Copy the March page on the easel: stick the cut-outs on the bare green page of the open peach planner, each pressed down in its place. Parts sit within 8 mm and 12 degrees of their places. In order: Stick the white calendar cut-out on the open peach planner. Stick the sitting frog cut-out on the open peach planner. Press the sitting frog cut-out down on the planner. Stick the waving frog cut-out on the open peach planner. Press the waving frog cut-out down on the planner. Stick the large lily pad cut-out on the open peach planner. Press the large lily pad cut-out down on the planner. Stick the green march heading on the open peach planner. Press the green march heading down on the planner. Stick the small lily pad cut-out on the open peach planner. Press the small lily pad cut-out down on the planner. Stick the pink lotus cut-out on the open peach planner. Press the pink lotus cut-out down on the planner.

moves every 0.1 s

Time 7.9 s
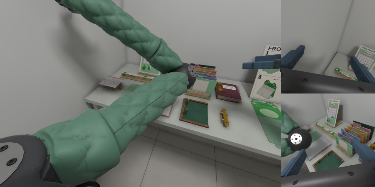C536 R601543353444538573580505559110e660623245 L444505410493535593600509504110e545561360 E533536

R499499499 L499499499
L500496497501500501500
L502491494502499502500
R498498500 L507483488504498505500
L513474482506497508500
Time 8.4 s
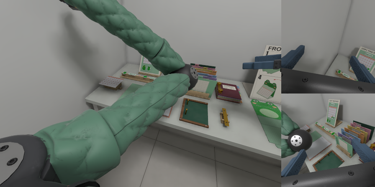C536 R601543353444538573580505559110e660623245 L446501407490531595599514506110e546562359 E533536

L518465476508497511500e511515488
L521458472509496514500e510515488
L522455470510496515500e509515489
L522454469510496514500e496522502
L522455470510496514500e485524511
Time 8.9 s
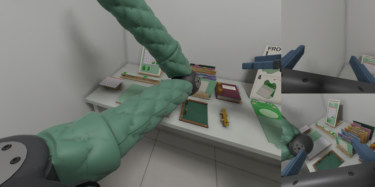C536 R601544353444538573580505559110e659623245 L458479392477510597592536518110e548566356 E533536

L522456471510496514500e489520509
L523454470511496514500e497511502
L524453468511496515500e499505500
L524454468511496515500e498504501
L523455469511496514500e496502503
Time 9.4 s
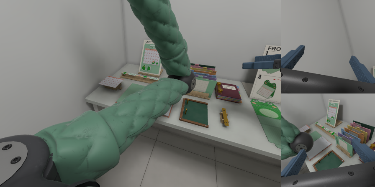C536 R601543353444538573580505559110e660623245 L472455376470485594577554533110e545566359 E533536

L522457472510496513500e496499503
L519462475508497512500e497499504
L514471480507498510500e497500502
L509479486505498507500e496502502
L504488492503499503500e497507502
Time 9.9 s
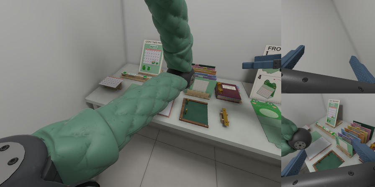C536 R601543353444538573580505559110e660623245 L481440365470469590565562543110e544561361 E533536

Le498509501
hold
hold
hold
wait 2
L496499499
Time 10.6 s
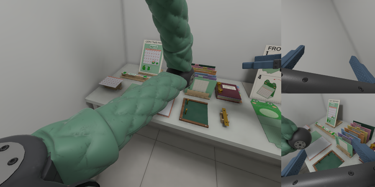C536 R601543353444538573580505559110e660623245 L481439365470468590565562544110e543561361 E533536

hold
L496498499
hold
hold
hold
R499497499 L498498499
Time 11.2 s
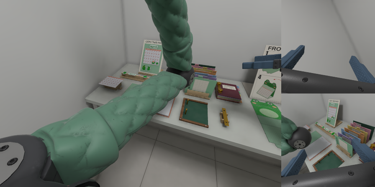C536 R601543353444538573580505559110e660623245 L480439365470468590565562544110e543560362 E533536

R499494499e499497500 L498495499e500506499
R498489500e498493499 L498490499e500502499
R498485500e498489499 L497486499e500497500
R498482499e498486499 L497483499e500494500
R498479499e499483500 L498479500e500491500
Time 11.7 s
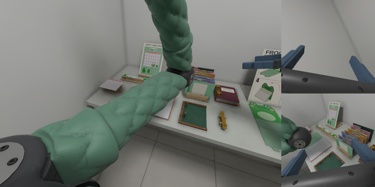C536 R601543353444538573580505559110e660624245 L480439364470468590565562544110e543561361 E533536

R498474500e499479502 L498474500e500486499
R499473500e500477502 L498473499e500484499
R499473500e499478502 L498474499e500486499
R498475499e499479501 L498475499e500487499
R498478499e498482500 L497479500e500491500
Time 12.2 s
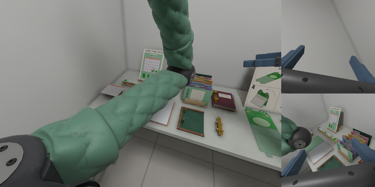C536 R601542353444538573580505559110e660623246 L480437364470468590565562544110e543559361 E533536

R498478500e498482500 L497479500e500490500
R498478500e498481500 L498478500e500490500
R498477500e499480500 L498477499e500489500
R499478499e499481500 L498478499e500490500
R499478499e498482500 L497479499e500491499
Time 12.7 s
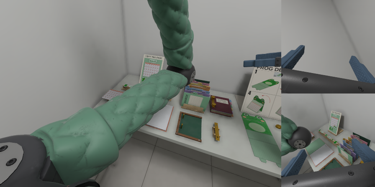C536 R601542353444538573580505559110e660622246 L480437364470468590565562544110e543558361 E533536

R498477500e498481500 L498478499e500490499
R498475500e498479501 L498476499e500488500
R498477499e499481500 L497478499e500490500
R498478499e499482500 L497479500e500491500
R498479500e498482500 L498479500e500492500
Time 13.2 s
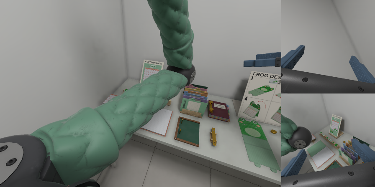C536 R601541353444538573580505559110e660623246 L480437364470468590565562544110e543559361 E533536

R498478500e498481500 L498478500e500490500
R498478500e498481500 L497479499e500491500
R498477499e499481500 L497478499e500490500
R498478499e498482500 L497479499e500491500
R499476500e499480501 L498477499e500489499
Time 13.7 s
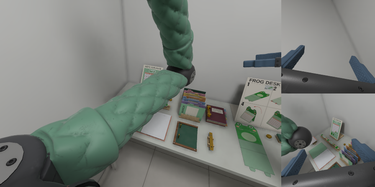C536 R601542353444538573580505559110e660623246 L480437364470468590565562544110e543559361 E533536

R498478500e498481500 L498478499e500490499
R498478500e498481500 L498477499e500490500
R498477499e498481500 L497477500e500490500
R498477499e499481500 L497478500e500491500
R498478499e499481501 L497479499e500491500
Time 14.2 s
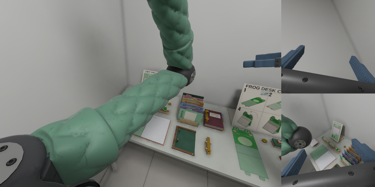C536 R601542353444538573580505559110e660623245 L480437364470468590565562544110e543559361 E533536

R498479500e498482501 L498480499e500492500
R498479500e498482501 L498479499e500492499
R498479500e498482500 L497480499e500493499
R498482499e497484498 L497483499e499495500
R498486499e497489498 L497487499e499500500
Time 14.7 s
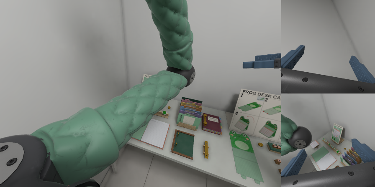C536 R601543353444538573580505559110e659623245 L480438364470468590565562544110e543559361 E533536

R498491500e498494499 L497492499
L498496500
hold
L498498500
hold
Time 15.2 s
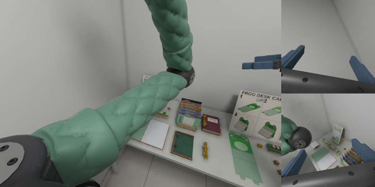C536 R601544353444538573580505559110e659623244 L480439364470468590565562544110e543560361 E533536

hold
hold
R498498499 B500499505
B499496515
B499493526
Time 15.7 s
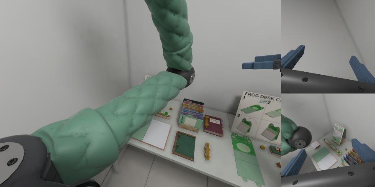C536 R601544353444538573580505559110e659623243 L480439364470468590565562544110e544560361 E533536

B499490537
B499488546
B498486555
B498484563
B498482570
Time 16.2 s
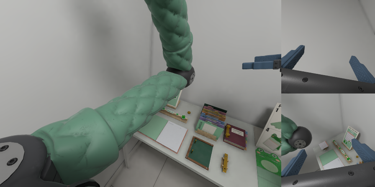C536 R601543353444538573580505559110e659623244 L480439364470468590565562544110e542560361 E533536

B498480575
B498480578
B498479581
B498479583
B498479581
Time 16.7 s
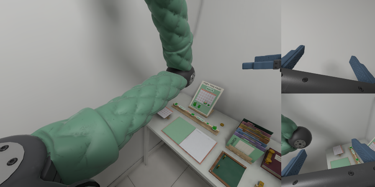C536 R601543353444538573580505559110e659623241 L480439364470468590565562544110e546560360 E533536

B498480579
B498480577
B498482569
B498484563
B498486557
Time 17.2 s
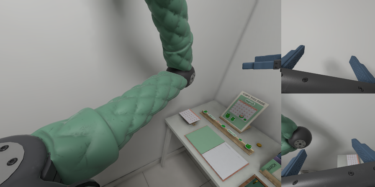C536 R601543353444538573580505559110e659623244 L480439364470468590565562544110e543560361 E533536

B499488548
B499490536
B499493526
B499496516
hold
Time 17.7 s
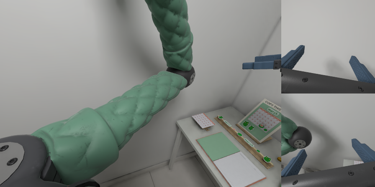C536 R601543353444538573580505559110e659623244 L480439364470468590565562544110e543560361 E533536

hold
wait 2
E495501
E475506
E443514
E409522
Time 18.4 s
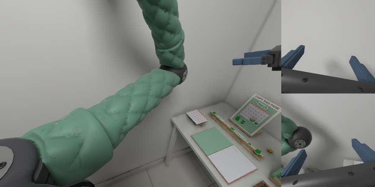C538 R590543360438538568575505566110e657623257 L468438362463468587561562549110e531559364 E528537

E383528
E372530
E381528
E405523
E440515
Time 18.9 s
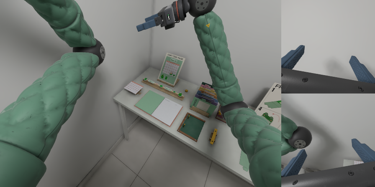C546 R498539387410538521525505597110e611619340 L397435319420468551523562575110e447555357 E494546

hold
hold
hold
hold
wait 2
R499499498
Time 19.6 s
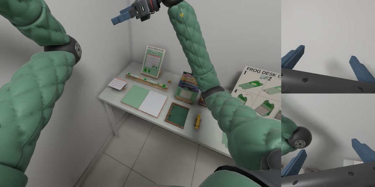C547 R481539386408538511514505599110e599618351 L388434308415468542515562577110e434555350 E488547

R499501500
R498506503500501499500e504501498
R497513508499502498500e511499497
R497521513499502497500e517497496
R498529518499503496500e522497494
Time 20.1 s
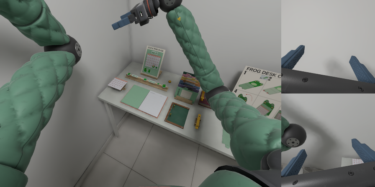C547 R480546391410541513517505598110e604618350 L388434308415468542515562577110e434555350 E488547

R499538522499504496500e527496492
R502547526499505495500e531494490
R506555529498506494500e534492488
R511561530498507493500e536490487
R517566530499507493500e537490485
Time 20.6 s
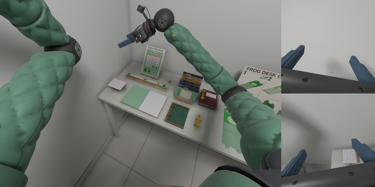C547 R482571404415550520526506596110e621613344 L388434308415468542515562577110e434555350 E488547

R524570531499508493500e537489484
R530570528499507492500e535488484
R535571526499507492500e534487484
R537564521500507493500e529488485
R538559517500507493500e526489485
